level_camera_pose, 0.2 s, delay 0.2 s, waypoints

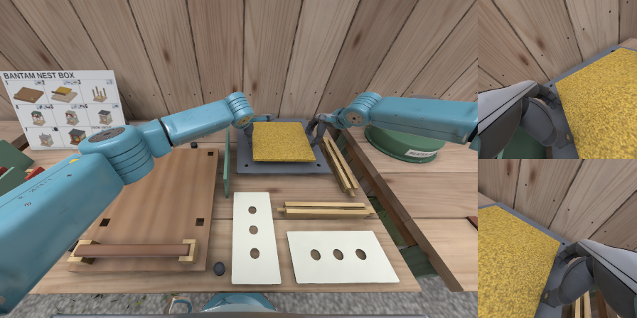R 284 420 490, -20 98 1, 12 1 99, 60, tips 14 10 124, 23 84 125, 7 85 126. L 42 420 492, 22 98 2, 12 -1 -99, 59, tips 13 -10 124, 23 -84 126, 6 -85 126. Base. Head 0 48. Camera 494, 0 74 67, 100 0 0
R571605373480598501512501599060t500500500i500500500m500500500 L510605373522598502512499401059t500500500i500500500m500500500 B500500500 E500500

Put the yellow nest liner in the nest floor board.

R568597372478598500511502599043t502513499i500493500m500493499 L511597372523597501512498401060t510502500i502500500m500499500
